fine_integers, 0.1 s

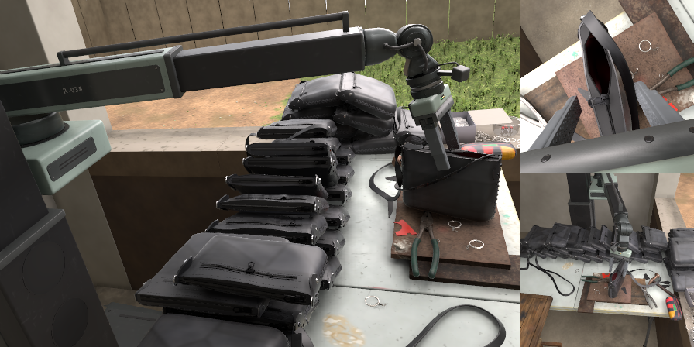R 201 -945 167, -11 -30 -95, -95 33 0, 75. Camera -729 -875 625, 83 33 -45, 29 -94 -15
20115,-94525,16746,16652,-23351,2636,7484

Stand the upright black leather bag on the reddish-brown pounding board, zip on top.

20120,-94506,19648,16615,-23301,2687,7484
